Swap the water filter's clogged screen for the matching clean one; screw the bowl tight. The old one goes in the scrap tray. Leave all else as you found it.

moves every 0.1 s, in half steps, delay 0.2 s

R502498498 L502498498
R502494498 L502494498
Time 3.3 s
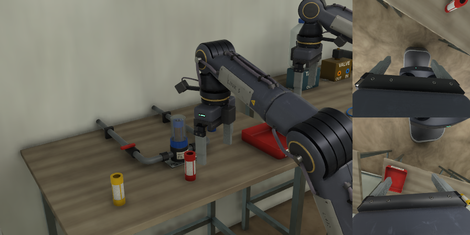C522 R589598525500600500442500418110e654573498 L517612458500600500558500582110e556574393

R502486498e498486500 L502486498e500486500
R500472498e500470500 L502472498e500470500
R500458498e500458500 L502458498e500458500
R502448498e496456502 L500448498e498458504
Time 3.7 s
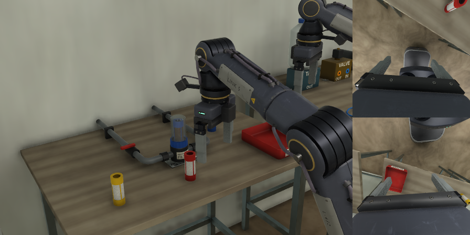C522 R589596525500600500442500418110e654572498 L517611458500600500558500582110e556574394

R502444498e494456500 L500444500e498456506
R502448500e496456498 L502448500e498456504
R502454498e500454500 L502454498e500456500
R502454498e500456502 L502456498e500454500
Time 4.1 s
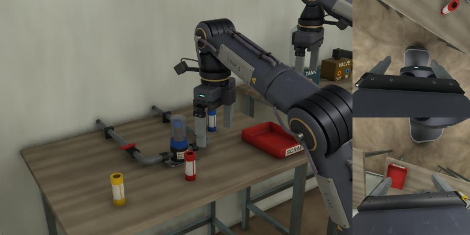C522 R589587525500600500442500418110e653563498 L517601458500600500558500582110e556565394

R502454498e500456500 L502454498e500456500
R502454498e500456500 L502454498e500456500
R502454498e500456502 L500454498e500456500
R502454500e500456500 L500454498e500456502
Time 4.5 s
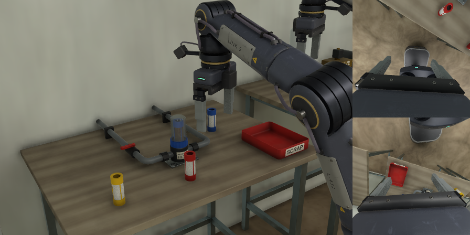C522 R589576525500600500442500418110e653553497 L518590458500600500558500582110e556555394

R500454498e498456500 L502454498e500456502
R500454498e498456502 L502456498e500456500
R502464498e504456502 L502464498e500456498
R502478498e506466500 L502478498e500466496
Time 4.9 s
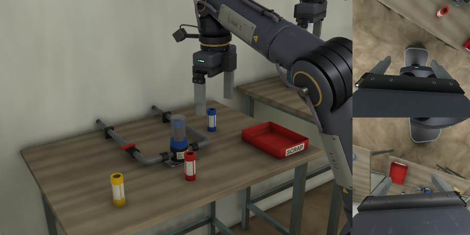C522 R588567525500600500442500418110e653544497 L517581458500600500558500582110e556546394

L502490498
hold
hold
hold
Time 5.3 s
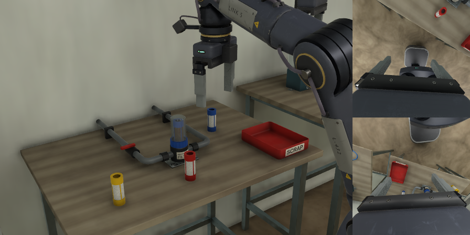C522 R589563525500600500442500418110e654537498 L517578458500600500558500582110e556539393

hold
B507500500
B520500499
B536500499
B549500499
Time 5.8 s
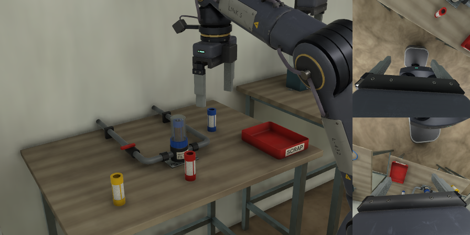C522 R588563525500600500442500418110e654537498 L517577458500600500558500582110e555539394

B557500499
B559500498
B553500498
B540500499
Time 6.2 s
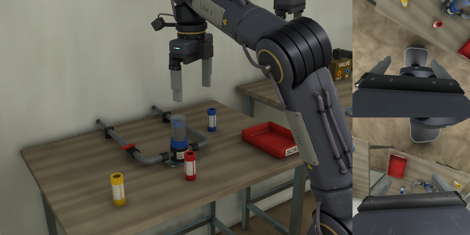C522 R574563536500600500442500419110e639537508 L502577469500600500558500581110e541539405

B526500500
hold
hold
hold
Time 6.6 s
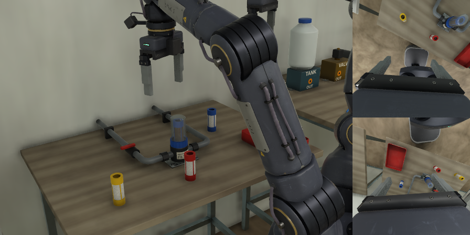C522 R559563547500600500442500419110e625537518 L487578481500600500558500581110e526539415

hold
hold
hold
hold
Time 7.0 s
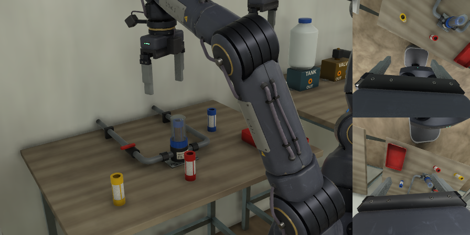C522 R559563546500600500442500419110e625537519 L488577480500600500558500581110e526539415

hold
R484514498500516500462
R464532501500536500500
R444550501500556500500
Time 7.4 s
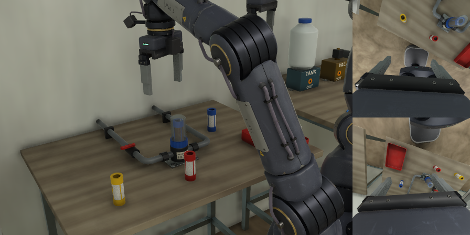C522 R559563547500600500442500419110e624537519 L488577480500600500558500581110e526539415

R430562501500572500500
R424568500500578500500
R422570500500580502500
R420570500502582502500
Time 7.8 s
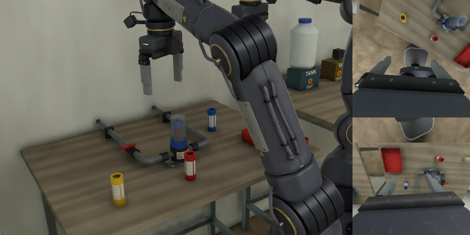C522 R548573547500600500416500445073e618538520 L487577480500600500558500581110e526539415

R418572502502584502500
R420570502500582500500
R422570502500582502500
R420570502500584502500
